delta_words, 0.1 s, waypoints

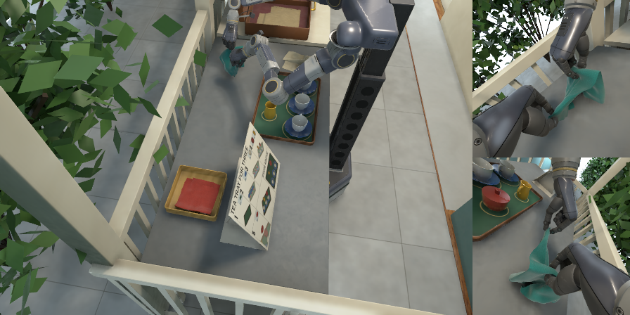R -18 1153 1533, 0 100 0, -21 0 -98, 0, tips 15 40 123, 17 55 124, 7 45 63, -10 43 56, -22 42 51. L 10 1151 1406, 2 99 14, 93 3 -36, 0, tips 15 -39 124, 16 -54 125, 7 -45 63, -10 -43 56, -22 -42 51. Base. Camera 1270, 0 82 57, 100 0 0

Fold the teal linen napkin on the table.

R left 2 down 18 near 16 cw 1 open 1t500505498i500495498m500499501r500500500l500500500 L left 2 down 18 near 17 tipaway 0t501491497i501507498m500500500r500500500l500500500 B500500500
